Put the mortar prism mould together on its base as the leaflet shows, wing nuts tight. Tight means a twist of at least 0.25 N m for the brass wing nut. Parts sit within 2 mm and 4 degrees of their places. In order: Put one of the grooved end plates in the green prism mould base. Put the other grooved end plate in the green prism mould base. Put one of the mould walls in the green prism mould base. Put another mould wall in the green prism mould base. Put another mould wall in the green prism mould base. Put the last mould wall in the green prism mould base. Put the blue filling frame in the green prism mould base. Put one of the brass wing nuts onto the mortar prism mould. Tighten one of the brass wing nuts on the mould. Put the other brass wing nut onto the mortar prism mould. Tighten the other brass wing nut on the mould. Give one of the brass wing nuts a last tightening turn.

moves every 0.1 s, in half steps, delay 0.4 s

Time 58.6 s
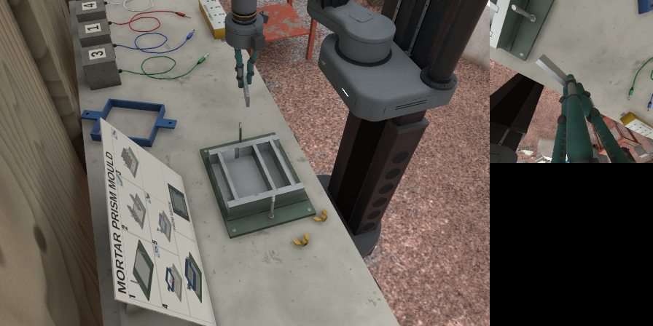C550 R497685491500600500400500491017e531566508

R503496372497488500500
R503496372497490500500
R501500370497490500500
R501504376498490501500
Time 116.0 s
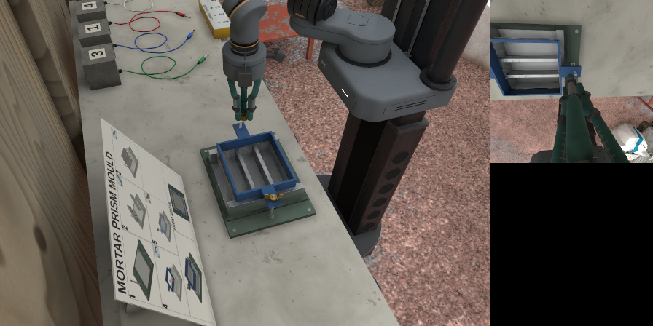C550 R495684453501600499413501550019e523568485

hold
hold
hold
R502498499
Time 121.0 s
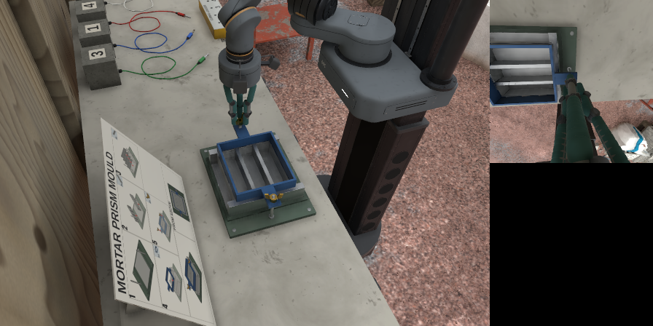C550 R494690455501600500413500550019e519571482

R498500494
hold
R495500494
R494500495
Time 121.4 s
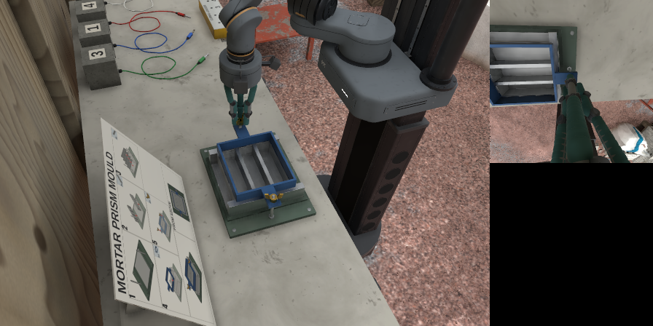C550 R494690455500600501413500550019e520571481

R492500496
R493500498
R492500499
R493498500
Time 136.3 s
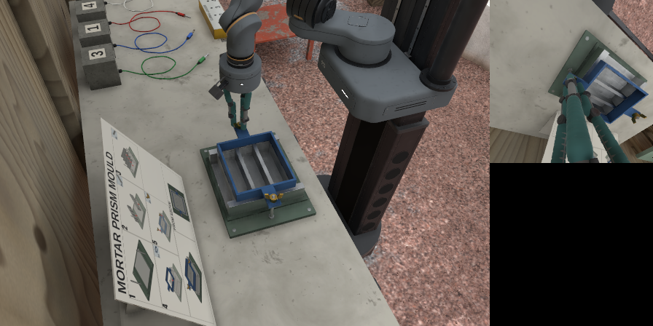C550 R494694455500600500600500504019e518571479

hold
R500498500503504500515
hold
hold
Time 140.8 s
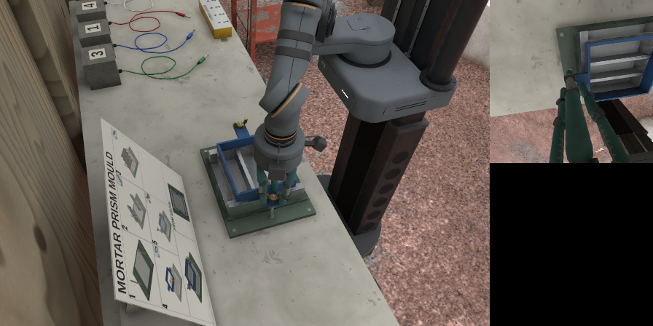C550 R513694393500600500420500561036e526582438

R500500500
hold
hold
hold
hold
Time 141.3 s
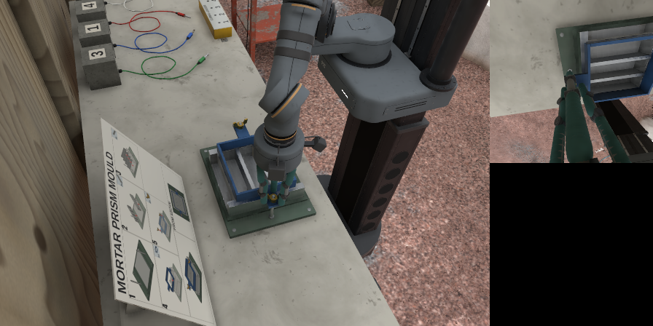C550 R513694393500600500420500560028e526583438

hold
hold
hold
R501500502500542500500
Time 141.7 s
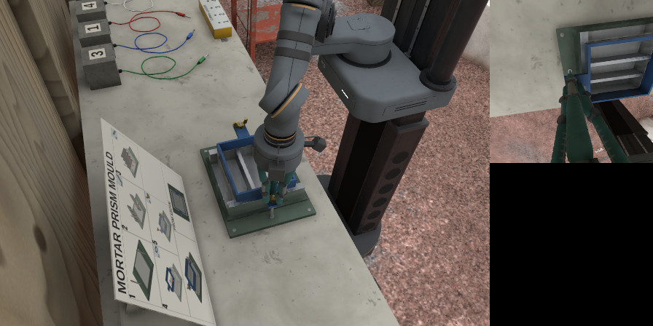C550 R513694393500600500420500560019e526583437

R501500502500582500500
R500500500500598500500
R500500500500598500500
R500500500500598500500
R500500500500598500500
R499500498500598500500e499504506
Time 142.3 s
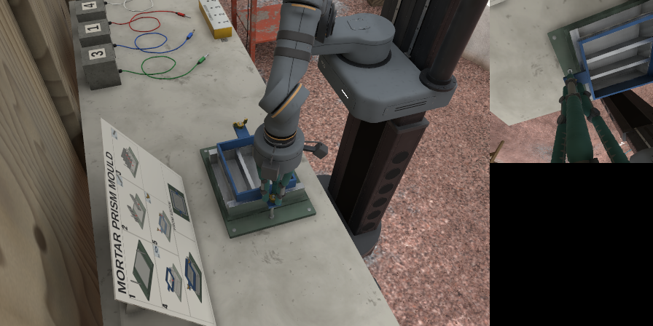C550 R513694393500600500441500581019e526583437

R499500498500598500500
R499500498500590500500
R499500498500576500500
R499500498500546500500
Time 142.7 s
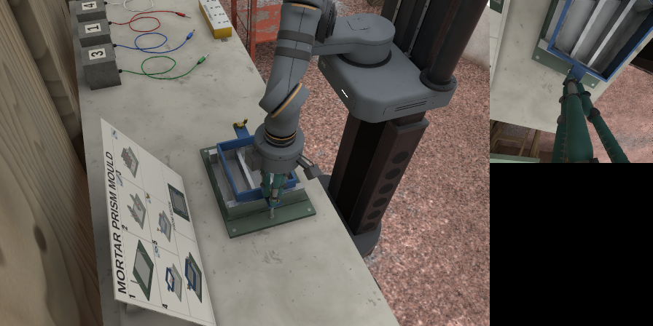C550 R513694394500600500510500599019e526582437

hold
hold
hold
R498500497498524501500
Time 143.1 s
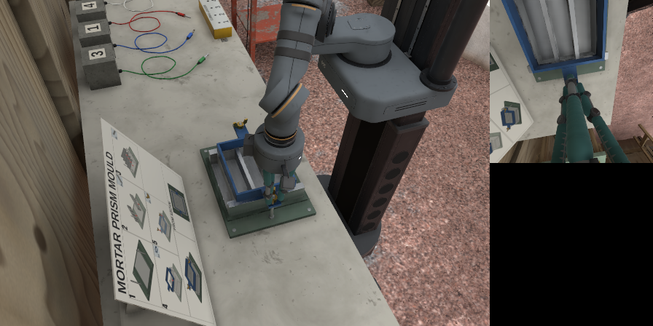C550 R513694394500600500571500570019e526583438

R498500497498542501500
R498500497498532501500
hold
hold
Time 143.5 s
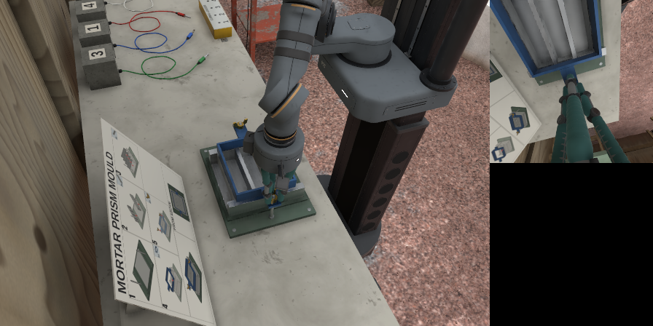C550 R513694394500600500573499569019e526583438

R500500500500500500500
hold
hold
hold
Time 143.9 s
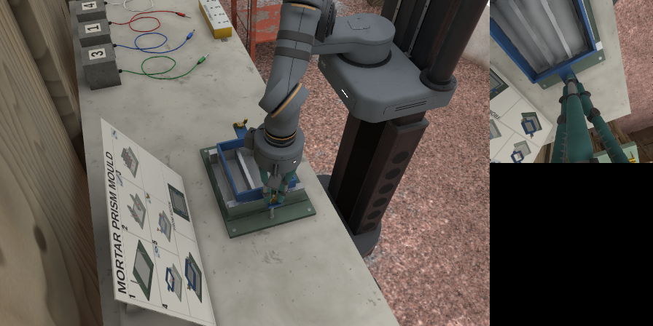C550 R513694394500600500584499554019e526583438

R500500500500502500515
hold
hold
hold
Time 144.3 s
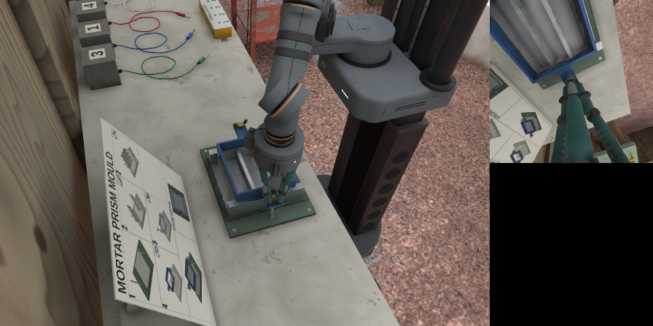C550 R513694394501600500584499555019e526583438

hold
hold
R499484498500504500536
R497464500
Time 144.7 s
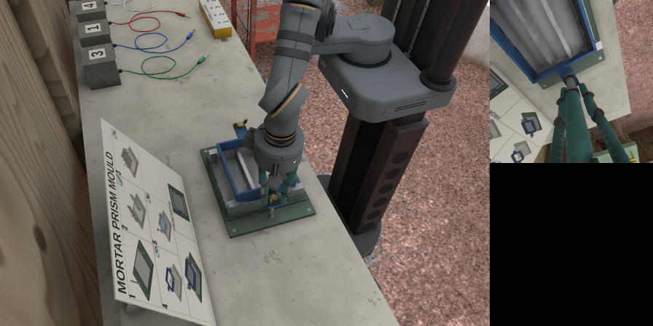C550 R513694394501600500584499554034e526583438

R497432500
R500406500
R502394499
R500398500
R500422500
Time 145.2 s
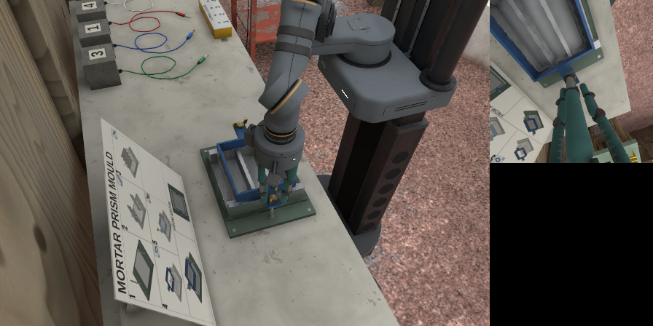C550 R513690394501600500585499553041e526581439

R500452500
R500480500
hold
R500500500
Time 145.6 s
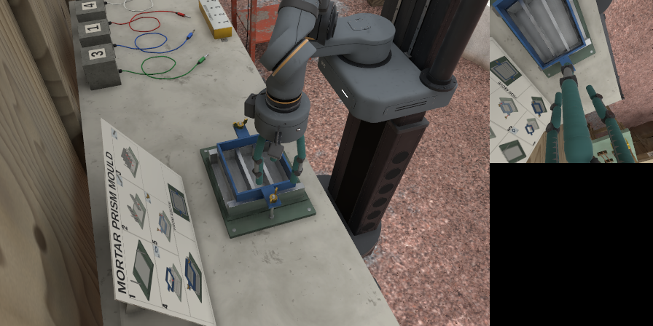C550 R513669394500600499585500552070e529573446

hold
hold
hold
hold
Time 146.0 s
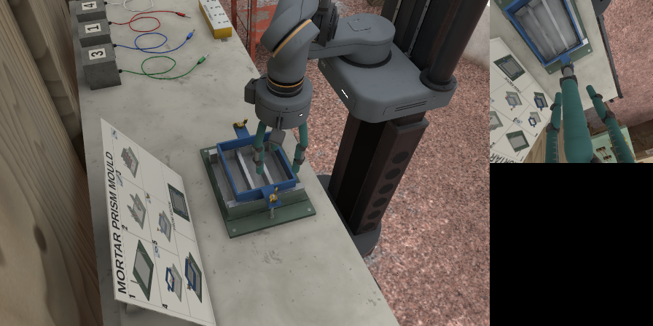C550 R513662394500600500585500553070e530572448

hold
hold
hold
hold
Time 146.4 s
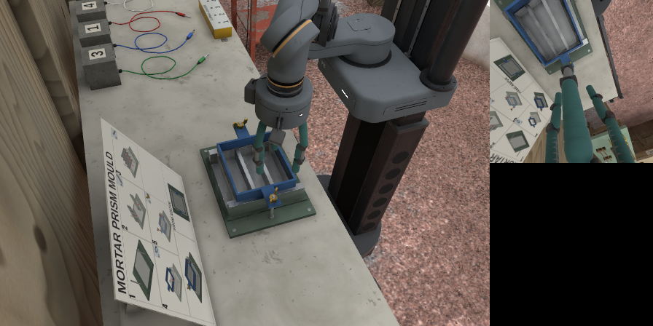C550 R513662394500600500585499553070e530572448

hold
hold
hold
hold
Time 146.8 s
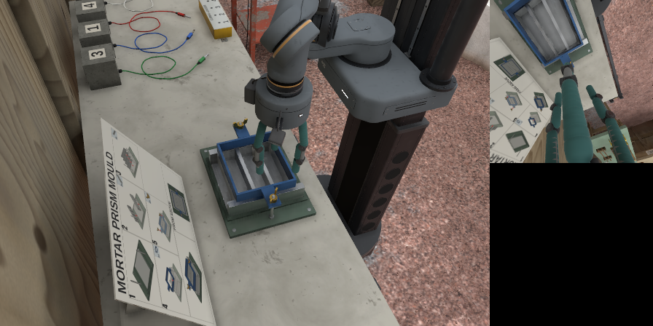C550 R513662394500600500585499553070e530572448

done
